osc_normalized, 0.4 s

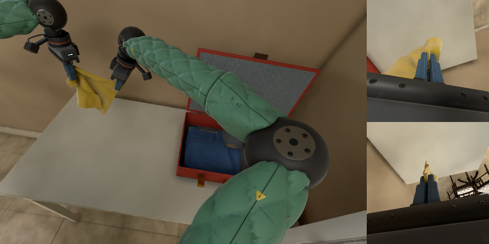R 805 52 353, -6 39 -92, -99 -16 0, 3. L 760 216 377, -8 2 -100, 40 92 -1, 5. Base. Camera 357 -304 799, 64 10 -76, 30 -95 12

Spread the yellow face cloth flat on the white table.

[0.015, -0.009, 0.051, -0.176, -0.024, 0.019, 0.94, 0.051, 0.048, -0.048, -0.028, -0.096, -0.306, 0.95, 0.000, 0.000, 0.000]
